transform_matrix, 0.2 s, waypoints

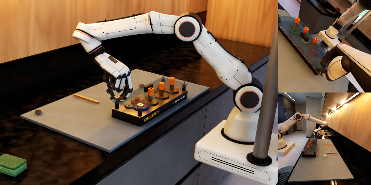R 559 190 112, 1 -2 -100, -95 -31 0, 16, tips 20 48 176, 34 85 177, 9 86 177, -14 60 79, -31 59 72. Base. Camera -362 1471 736, 50 -79 -36, -83 -55 5
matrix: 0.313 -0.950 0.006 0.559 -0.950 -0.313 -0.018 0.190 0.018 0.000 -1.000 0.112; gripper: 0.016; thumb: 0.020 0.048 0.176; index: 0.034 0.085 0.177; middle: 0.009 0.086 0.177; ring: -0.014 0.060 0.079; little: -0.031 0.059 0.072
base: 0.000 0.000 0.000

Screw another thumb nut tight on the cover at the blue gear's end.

matrix: -0.018 -1.000 -0.003 0.560 -1.000 0.018 -0.001 0.189 0.001 0.003 -1.000 0.114; gripper: 0.001; thumb: 0.021 0.053 0.175; index: 0.033 0.082 0.177; middle: 0.009 0.084 0.177; ring: -0.014 0.061 0.079; little: -0.030 0.059 0.073
